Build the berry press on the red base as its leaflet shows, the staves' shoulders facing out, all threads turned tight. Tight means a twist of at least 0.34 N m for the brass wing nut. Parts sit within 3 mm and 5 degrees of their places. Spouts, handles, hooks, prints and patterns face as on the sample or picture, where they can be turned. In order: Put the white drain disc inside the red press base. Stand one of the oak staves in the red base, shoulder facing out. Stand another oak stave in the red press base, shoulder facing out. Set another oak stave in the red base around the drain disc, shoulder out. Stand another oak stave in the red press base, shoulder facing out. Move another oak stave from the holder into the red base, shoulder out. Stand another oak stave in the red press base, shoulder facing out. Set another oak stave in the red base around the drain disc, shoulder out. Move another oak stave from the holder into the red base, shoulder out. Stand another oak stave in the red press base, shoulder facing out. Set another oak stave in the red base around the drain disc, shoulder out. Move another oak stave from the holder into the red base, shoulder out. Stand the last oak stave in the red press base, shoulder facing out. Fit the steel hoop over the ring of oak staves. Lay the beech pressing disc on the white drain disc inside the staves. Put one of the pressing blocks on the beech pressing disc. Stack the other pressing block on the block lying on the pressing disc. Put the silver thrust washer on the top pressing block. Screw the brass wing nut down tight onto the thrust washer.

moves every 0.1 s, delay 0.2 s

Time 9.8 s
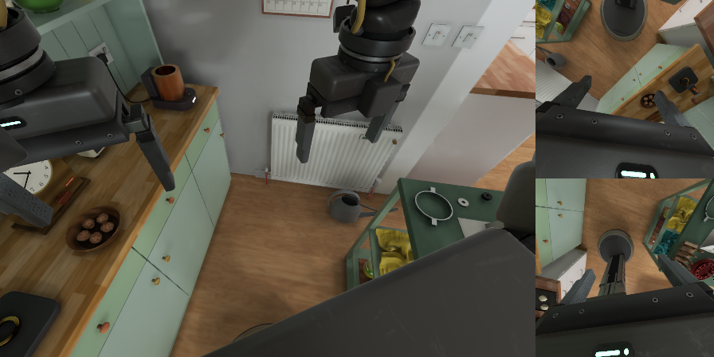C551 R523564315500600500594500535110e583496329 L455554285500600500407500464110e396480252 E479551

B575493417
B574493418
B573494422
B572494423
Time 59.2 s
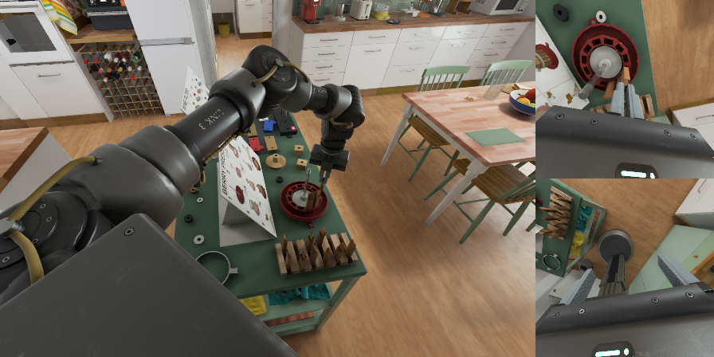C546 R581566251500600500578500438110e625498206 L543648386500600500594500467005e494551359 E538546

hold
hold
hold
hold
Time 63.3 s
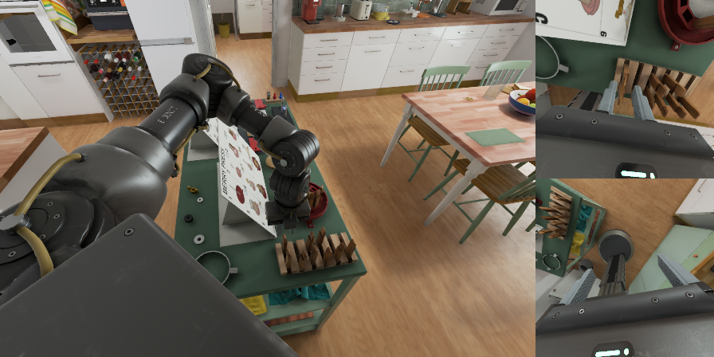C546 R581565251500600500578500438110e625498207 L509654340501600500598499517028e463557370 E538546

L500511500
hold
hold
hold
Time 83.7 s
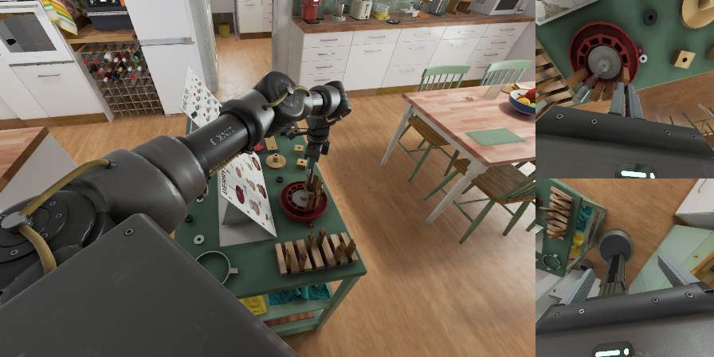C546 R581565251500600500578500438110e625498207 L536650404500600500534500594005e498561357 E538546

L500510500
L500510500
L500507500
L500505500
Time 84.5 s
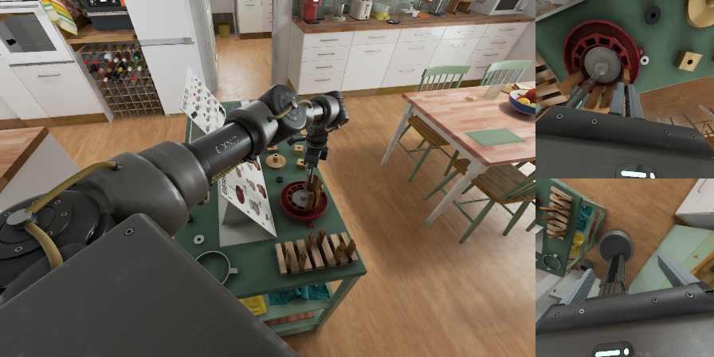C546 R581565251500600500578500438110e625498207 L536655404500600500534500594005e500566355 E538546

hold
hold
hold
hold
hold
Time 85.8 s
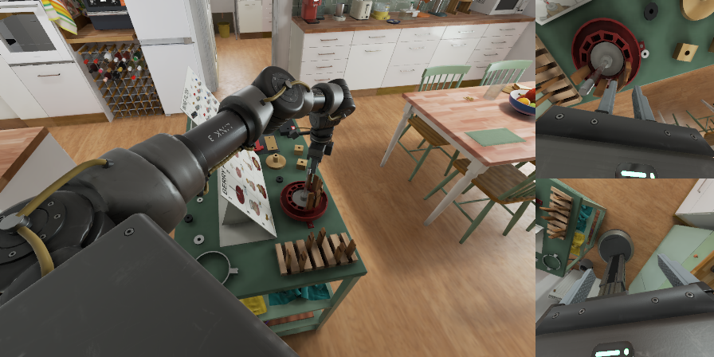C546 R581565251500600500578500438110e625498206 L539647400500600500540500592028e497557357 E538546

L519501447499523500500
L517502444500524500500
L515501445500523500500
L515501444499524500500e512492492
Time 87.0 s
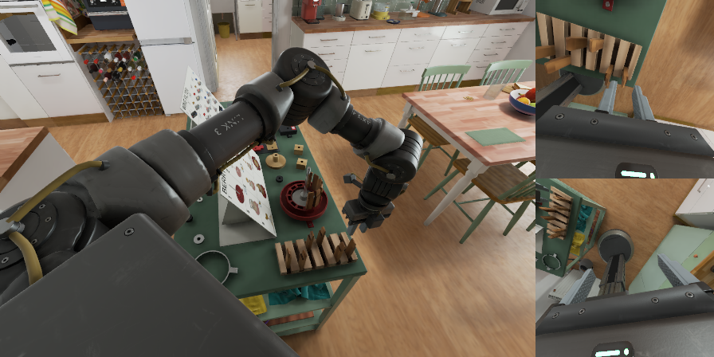C546 R581565251500600500578500438110e625498207 L560651337500600500598500521028e508550349 E538546

L500517501
L500509500
hold
hold
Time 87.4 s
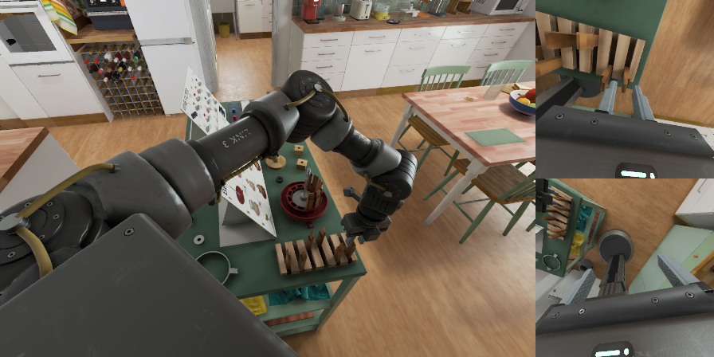C546 R581566251500600500578500438110e625498206 L561661336500600500598500518028e511557347 E538546

L499500500
hold
hold
L500500500500500500472
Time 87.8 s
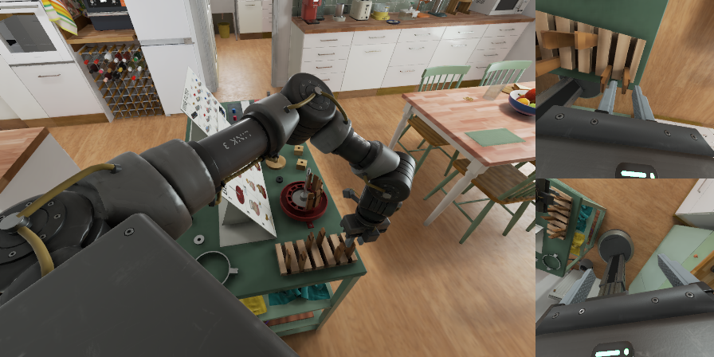C546 R581566251500600500578500438110e625498207 L561661336500600500598500518028e511558347 E538546

hold
hold
hold
hold
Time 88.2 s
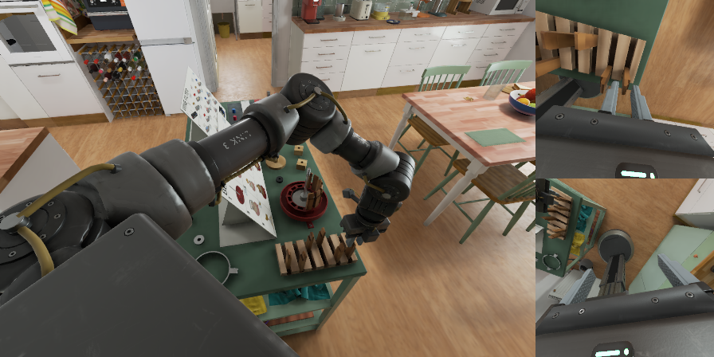C546 R581566251500600500578500438110e625498207 L561661336500600500598500518015e511558347 E538546

hold
L500495500
L500485500
L500473500500497500500
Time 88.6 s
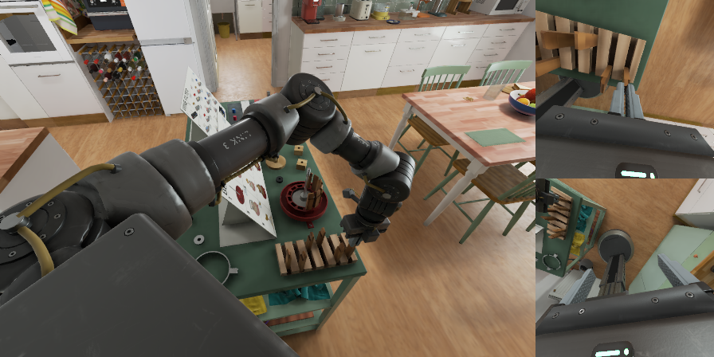C546 R581566251500600500578500438110e625498207 L561661336500600500598500518005e511558347 E538546

L500463500500491500500
L499454500500485500500
L499447500500480500500e491465503
L498449506499476501500
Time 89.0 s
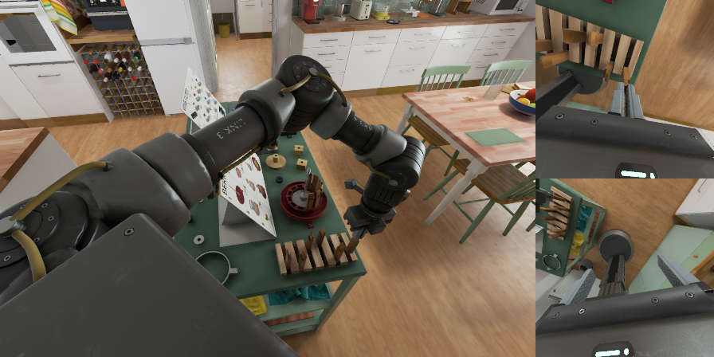C546 R581566251500600500578500438110e625498207 L561649336500600501596500527005e509551349 E538546

L494454517499473501500
L490467531500473500500
L487484542500475500500
L484495549500477500500e482492510
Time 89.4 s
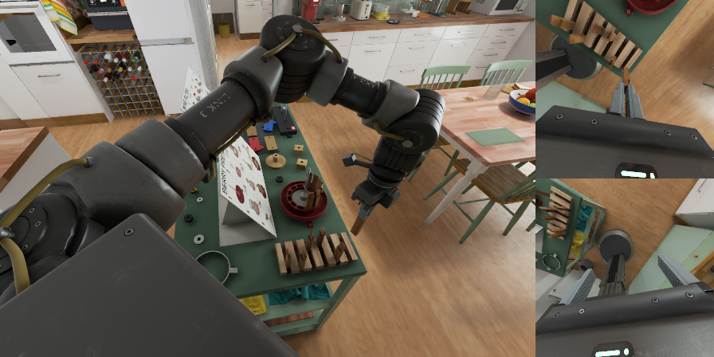C546 R581565251500600500578500438110e625498207 L559627341500600500581500559005e504538351 E538546

L484499551500478500500e483493509
L484498551500478500500e484498509
L484498549500478500500
L484498549501478500500
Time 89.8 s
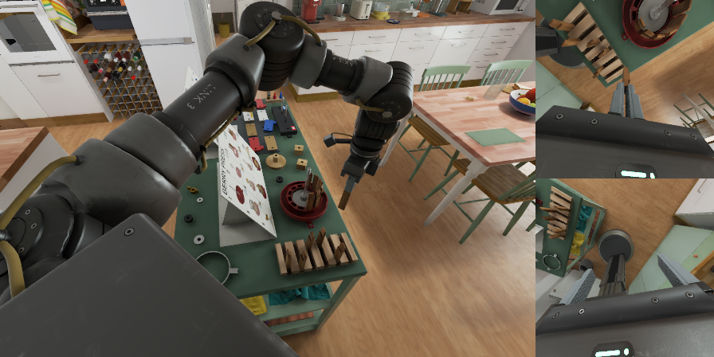C546 R581565251500600500578500438110e625498206 L553625361500600499556500583005e496534355 E538546

L485498549501478500500
L483499550500478500500
L480499549500477500500
L475499545501477500500
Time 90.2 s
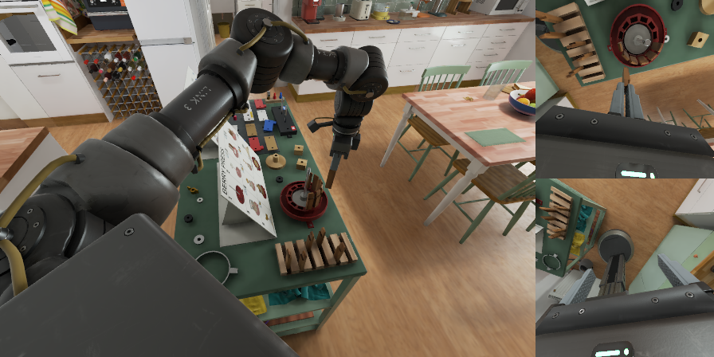C546 R581565251500600500578500438110e625498207 L546624382500600500526500597005e491537358 E538546

L468498538501477501500
L467505529501480501500
L473518520500486500500
L483530511500492500500
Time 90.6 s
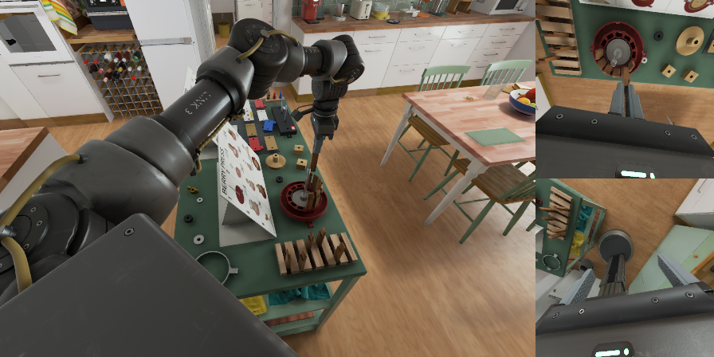C546 R581565251500600500578500438110e625498206 L534624400500600500492500600005e489541360 E538546

L493536505
L500537501
L502535499
L501529499
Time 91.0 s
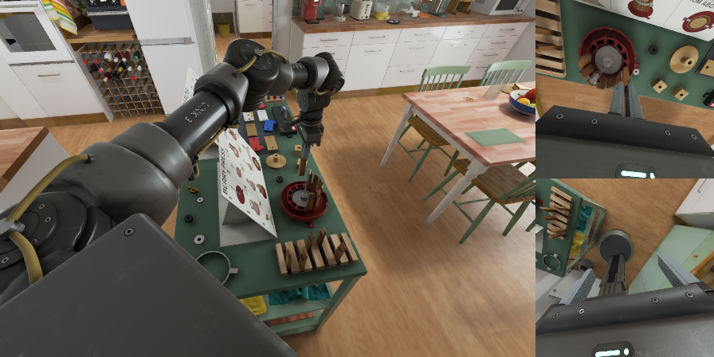C546 R581565251500600500578500438110e626498206 L528637404500600500482500598005e486549363 E538546

L500520499
L499510499
L500504500
hold
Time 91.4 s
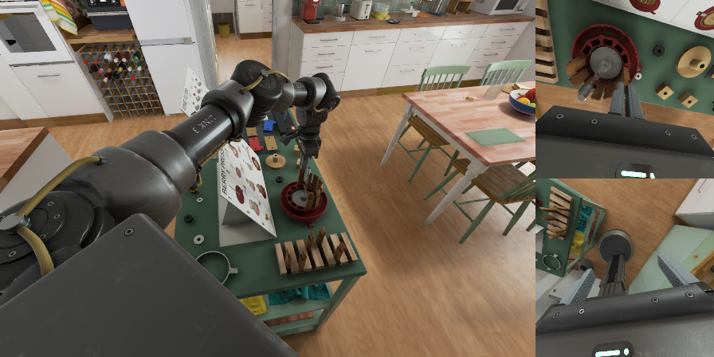C546 R581565251500600500578500438110e625498206 L528648404500600500482500598005e487558362 E538546

hold
hold
hold
L499500500
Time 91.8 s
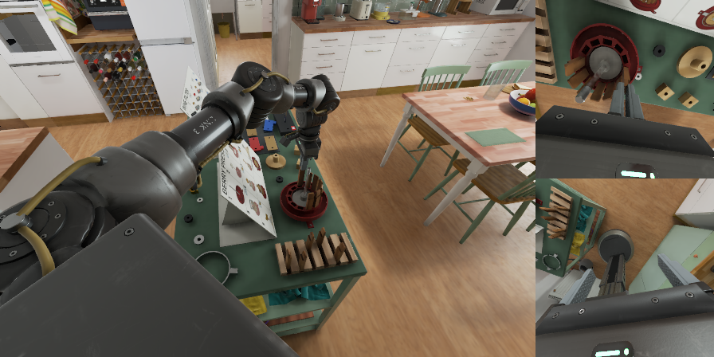C546 R581565251500600500578500438110e625498206 L528648404500600500482500598005e488558362 E538546

hold
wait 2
L499500500
hold
hold
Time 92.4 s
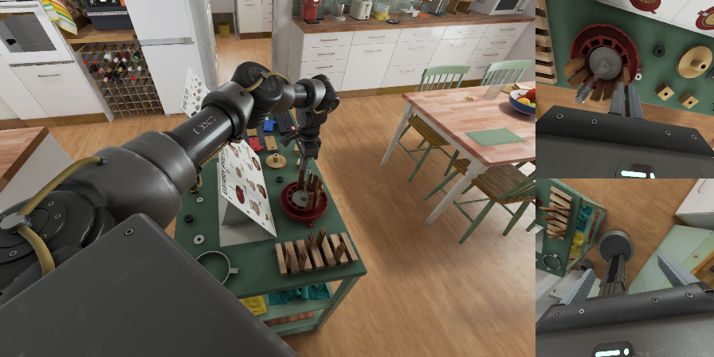C546 R581565251500600500578500438110e625498206 L528649404500600500482500598005e488558362 E538546

hold
L501500500
L502501501
L502504501
L501506500
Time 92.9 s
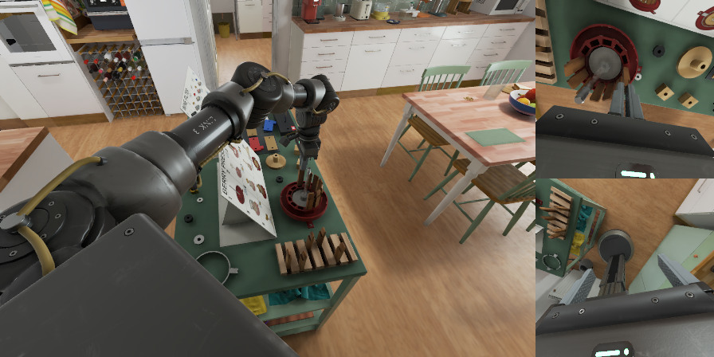C546 R581565251500600500578500438110e625498206 L528649404500600500482500598005e488559362 E538546

L500508500
L499509500
L499510500
L500510500
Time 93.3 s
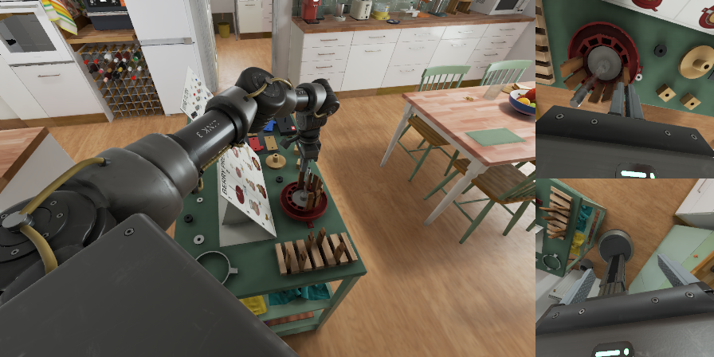C546 R581565251500600500578500438110e625498207 L529652404500600500482500598005e489561361 E538546

L500508500
L500505500
hold
hold
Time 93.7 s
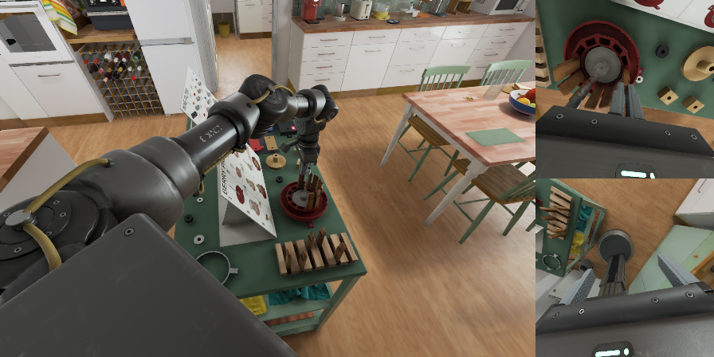C546 R581565251500600500578500438110e625498206 L529655404500600500482500598005e490564360 E538546

hold
L500500500500500500523
hold
hold
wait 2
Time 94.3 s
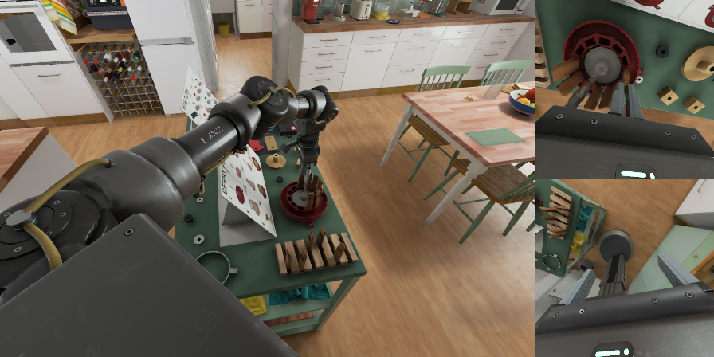C546 R581565251500600500578500438110e625498206 L529656405500600500482500598008e491564360 E538546

hold
L499495500
L500485500
L505477496500504500500
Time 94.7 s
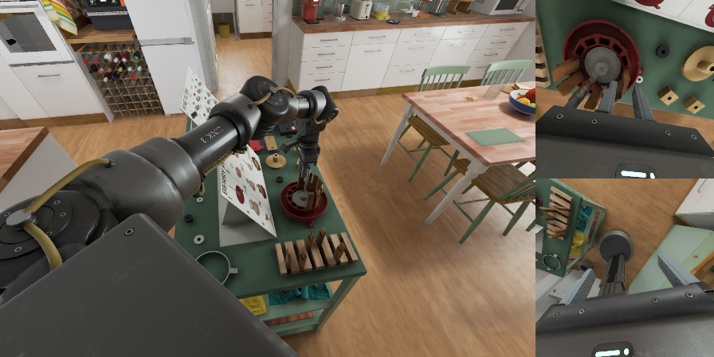C546 R581565251500600500578500438110e625498206 L529656405500600500482500598028e491564360 E538546

L514475490500511500500
L522481481500520500500
L531491472500528500500
L529499465500533500500e509487494
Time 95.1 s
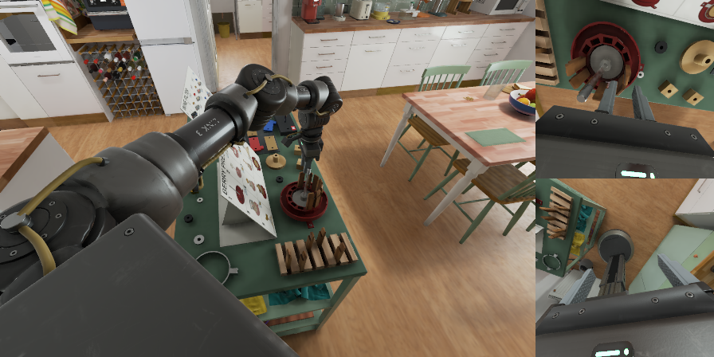C546 R581565251500600500578500438110e625498206 L531648403500600500489500599028e490558361 E538546

L521502460500534500500e501485499
L510501457500534499500e490483505
L500501453499534500500e487485506
L496501450499535500500e488486505
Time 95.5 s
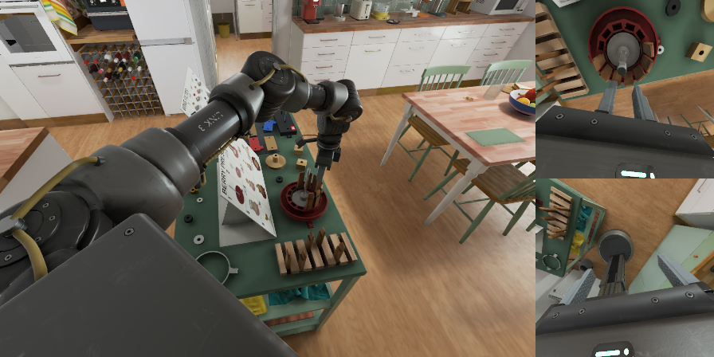C546 R581566251500600500578500438110e625498207 L542646389500600501534500594028e492552360 E538546

L495502449500534500500e493487502
L496501449500534500500
L496502448499534500500
L496506452499532500500
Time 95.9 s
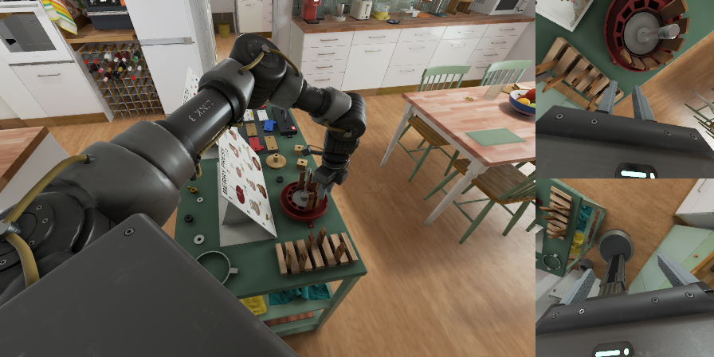C546 R581565251500600500578500438110e626498206 L542646368500600501576499565028e489546361 E538546

L496515461500526500500
L497522474500517500500
L498526488499508500500
L500525498
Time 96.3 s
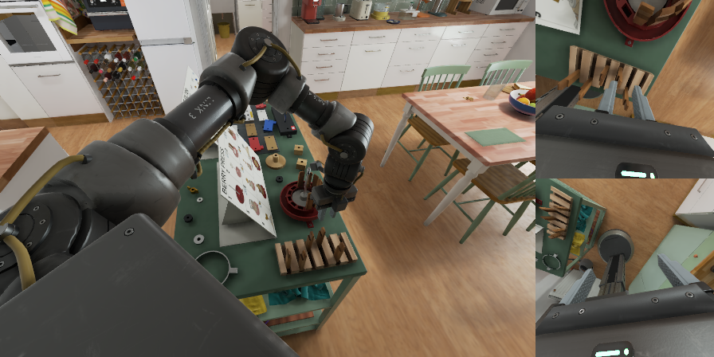C546 R581565251500600500578500438110e625498207 L540649349501600501597499525028e491544360 E538546

L500520501
L500513500
hold
hold
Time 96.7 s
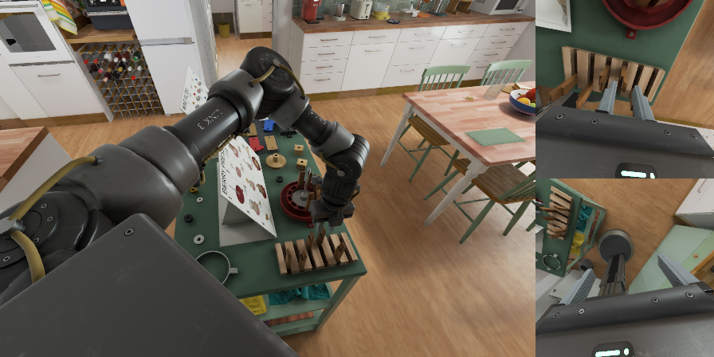C546 R581565251500600500578500438110e625498206 L540659345501600500598499518028e493552359 E538546

hold
hold
hold
hold
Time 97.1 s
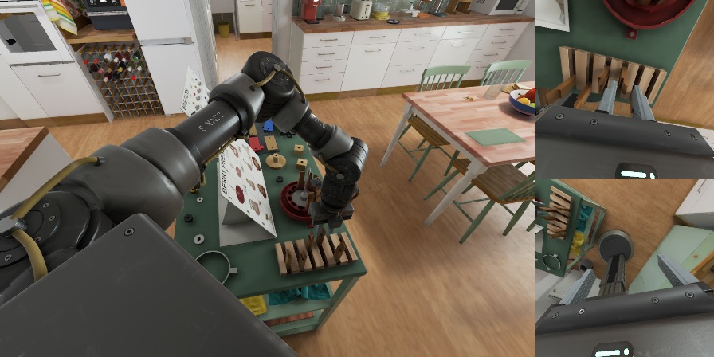C546 R581565251500600500578500438110e625498207 L540661346501600500598499518028e493553360 E538546

L500500500
hold
L501500500
hold
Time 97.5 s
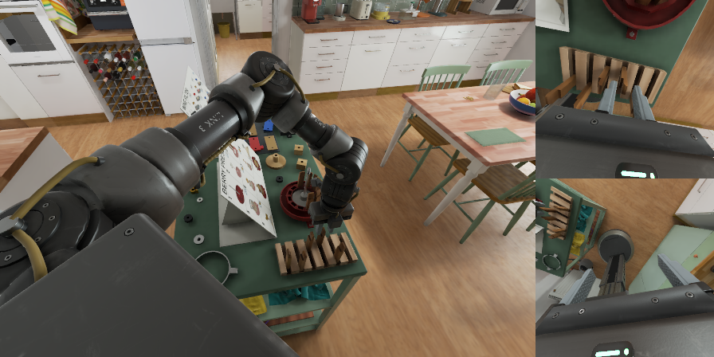C546 R581565251500600500578500438110e625498206 L540661346501600500598499518028e493553359 E538546

L500500500
L499500500500500500472
hold
hold
hold
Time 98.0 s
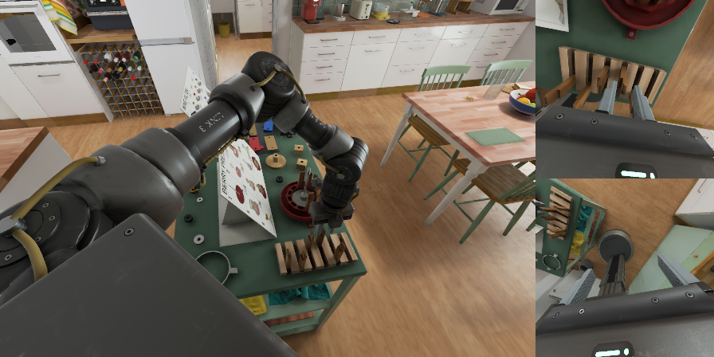C546 R581565251500600500578500438110e625498206 L540661346501600500598499518028e493553359 E538546

hold
hold
L501498500
L501489500e502489498
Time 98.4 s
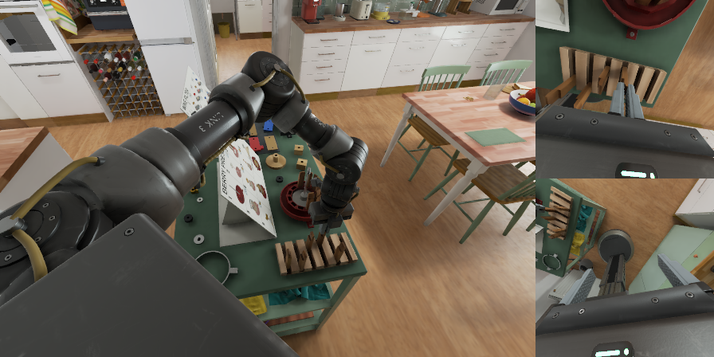C546 R581565251500600500578500438110e625498206 L540661346500600500598500518005e493553359 E538546

L501478500500501500500
L501465500500505500500
L500456499500510500500
L499448500500515500500
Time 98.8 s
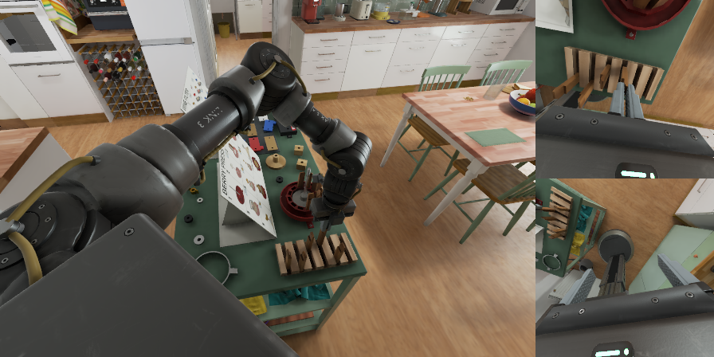C546 R581566251500600500578500438110e625498206 L540655346500600500599500517005e493549359 E538546

L498446502500519500500
L493452513500522500500e483459497
L487461526500523501500
L481477538500521501500e474485506
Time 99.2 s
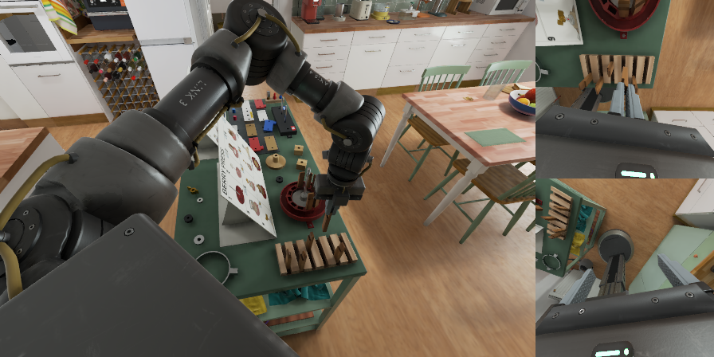C546 R581566251500600500578500438110e625498207 L540633347501600500600499493005e489534359 E538546

L477491546500520500500e470501512
L475498550500519500500e470510514
L475498549500518500500e474509511
L477498549500518500500e477512510
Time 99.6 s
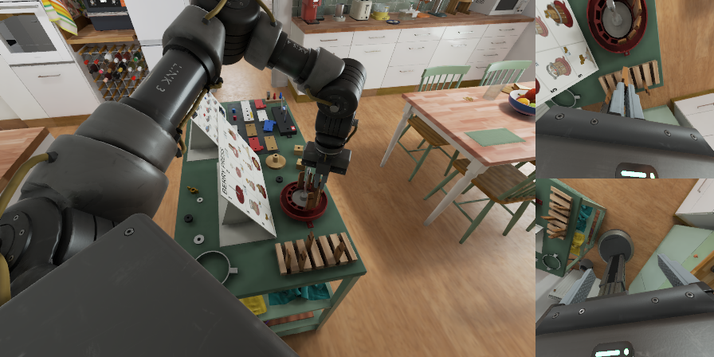C546 R581565251500600500578500438110e625498207 L531625363500600500593500463005e478525361 E538546

L479497548501519500500e485510507
L486497550501520501500e496508503
L493499551501519501500e509509500
L500510542501515500500e518517500
